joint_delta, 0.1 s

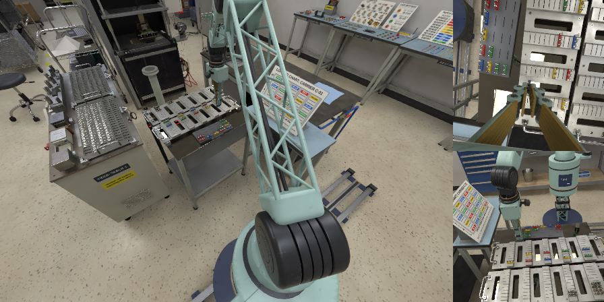R joints 22 56 75 0 51 65, 902 -349 115, -2 1 -100, 100 4 -2, 6. Torso joints 147. Camera 44 167 795, 53 -36 -77, -56 -83 0

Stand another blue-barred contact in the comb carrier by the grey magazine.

R505537415496533492494
